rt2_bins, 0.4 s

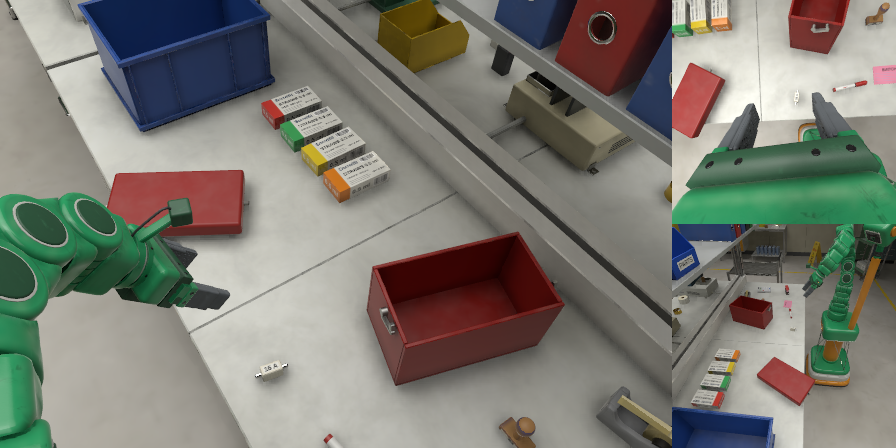R 358 274 356, 57 5 -82, 10 -99 1, 75. Camera 275 -160 992, 36 51 -78, 84 -55 2

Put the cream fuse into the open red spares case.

0 148 126 48 123 137 98 81
